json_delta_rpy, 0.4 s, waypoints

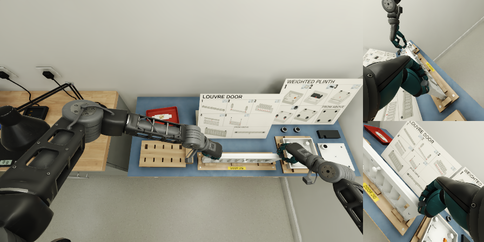R 484 -413 970, 1 -1 -100, 84 54 1, 13, tips 15 33 124, 24 61 125, 6 61 125, -10 43 56. L 391 -78 970, 0 0 -100, -11 99 0, 14, tips 15 -31 124, 24 -60 125, 6 -61 126, -10 -43 55. Base. Head 16 67. Camera 216 16 1733, 38 10 -92, 27 -96 0

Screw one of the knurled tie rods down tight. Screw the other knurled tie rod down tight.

{"right": {"position": {"x": -1.1, "y": 1.1, "z": -0.9}, "rotation": {"roll": 0.3, "pitch": 0.0, "yaw": -23.5}, "grip": 0.00, "thumb": {"thumb_x": 2.0, "thumb_y": 20.1, "thumb_z": -7.0}, "index": {"index_x": -2.3, "index_y": -10.7, "index_z": -4.1}, "middle": {"middle_x": -0.2, "middle_y": -10.9, "middle_z": -5.0}, "ring": {"ring_x": 0.0, "ring_y": 0.0, "ring_z": -0.1}}, "left": {"position": {"x": 1.5, "y": -1.6, "z": -0.2}, "rotation": {"roll": 0.1, "pitch": 0.0, "yaw": -23.4}, "grip": 0.00, "thumb": {"thumb_x": -0.8, "thumb_y": -11.0, "thumb_z": -3.0}, "index": {"index_x": -1.0, "index_y": 4.0, "index_z": -1.0}, "middle": {"middle_x": -0.2, "middle_y": 8.0, "middle_z": -3.2}, "ring": {"ring_x": 0.0, "ring_y": 0.4, "ring_z": 0.2}}}
